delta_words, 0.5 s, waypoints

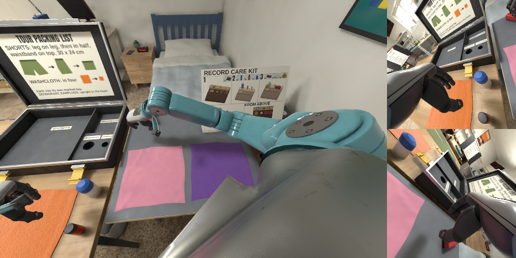R -215 443 402, -5 95 29, -98 -10 15, 48, tips 15 16 124, 21 78 125, 4 78 125. L -401 394 88, 1 100 0, 72 0 -70, 40, tips 15 -19 124, 21 -74 125, 4 -74 125. Base. Head -46 49. Camera 560, 0 75 66, 100 0 0

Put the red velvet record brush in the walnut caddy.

R left 13 down 41 away 116 tipaway 15 ccw 29 tipright 2t500499500i500500500 L right 0 close 1t500501500i500500500m500501500 B500500500
